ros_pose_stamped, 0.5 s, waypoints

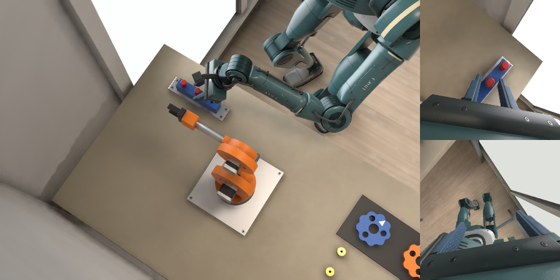R 218 -188 287, 0 0 -100, 0 -100 0, 110. L 583 6 73, 48 -33 -82, -56 -83 1, 36. Base. Camera 796 546 1548, -11 -26 -96, -85 53 -5
right_pose: {position: {x: 0.2184, y: -0.1884, z: 0.2866}, orientation: {x: -1.000, y: 0.000, z: 0.000, w: 0.000}}
right_gripper: {position: 0.1100}
left_pose: {position: {x: 0.5831, y: 0.0064, z: 0.0728}, orientation: {x: 0.912, y: -0.277, z: 0.288, w: 0.091}}
left_gripper: {position: 0.0361}
base: {forward: 0.0000, left: 0.0000, turn_left: 0.000}

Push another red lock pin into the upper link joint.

left_pose: {position: {x: 0.5832, y: 0.0064, z: 0.0729}, orientation: {x: 0.912, y: -0.277, z: 0.289, w: 0.091}}
left_gripper: {position: 0.0002}
base: {forward: -0.0001, left: 0.0000, turn_left: 0.000}
